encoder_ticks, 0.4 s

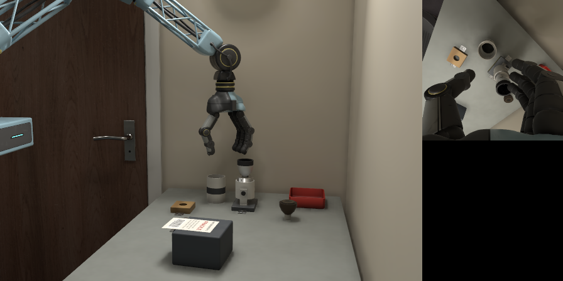R joints -48 48 -20 83 18 52 -9, 698 448 1023, 1 0 -100, 85 52 1, 75, tips 0 -50 175, 30 48 178, 0 48 178, -30 48 178. Torso joints 597. Camera 858 -1001 1272, -14 98 -15, 99 14 0
1504,2589,1819,2988,2257,2644,1949,75,0,-50,175,30,48,178,0,48,178,-30,48,178,597

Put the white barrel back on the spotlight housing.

1555,2586,1933,3017,2161,2595,1566,76,0,-51,175,30,48,178,0,49,178,-30,48,178,596
